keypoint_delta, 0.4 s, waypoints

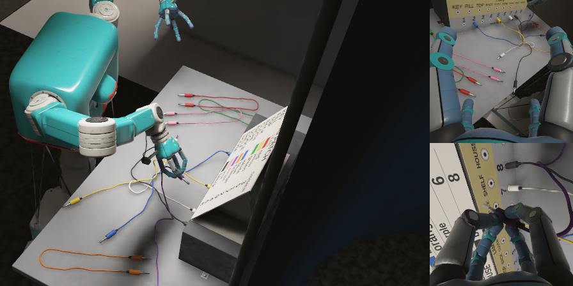R 53 1305 1018, 50 78 -38, 0 44 90, 9, tips 0 -6 119, 16 0 123, 0 17 123, -5 0 118. L -4 1215 1642, 27 39 -88, -32 -83 -46, 126, tips 0 73 123, 73 0 123, 0 -73 123, -73 0 123. Base. Camera 1513, 10 74 66, 99 -13 0

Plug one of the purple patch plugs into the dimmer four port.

R547576615525502543516494526t500508495i474500484m500475484r514500491 L500500500 B500500500
